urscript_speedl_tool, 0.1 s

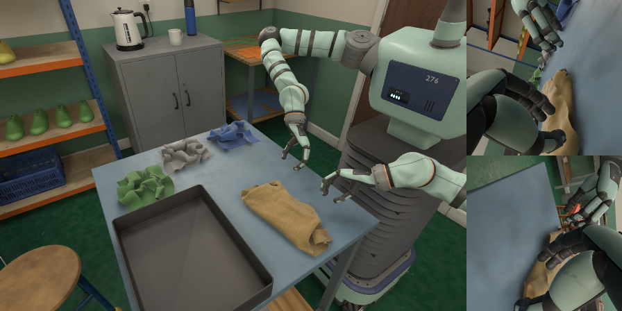R 177 509 639, -40 88 -25, 53 0 -85, 49, tips 13 9 104, 18 69 105, 3 70 106. L 261 512 493, -49 87 -12, 75 34 -57, 20, tips 13 -24 104, 18 -55 105, 4 -58 105. Base. Camera 576, -1 60 80, 100 1 0

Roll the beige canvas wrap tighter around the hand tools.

speedl(in_tool([0.001, -0.023, -0.002, 0.00, 0.00, 0.00]), a=5) # right
rq_move(101) # right
set_thumb([0.000, 0.000, 0.000]) # right
set_index([0.000, 0.000, 0.000]) # right
set_middle([0.000, 0.000, 0.000]) # right
speedl(in_tool([0.003, -0.009, 0.022, 0.22, 0.05, -0.55]), a=5) # left
rq_move(178) # left
set_thumb([0.000, 0.000, 0.000]) # left
set_index([0.000, 0.000, 0.000]) # left
set_middle([0.000, 0.000, 0.000]) # left
set_base([0.000, 0.000, 0.00])
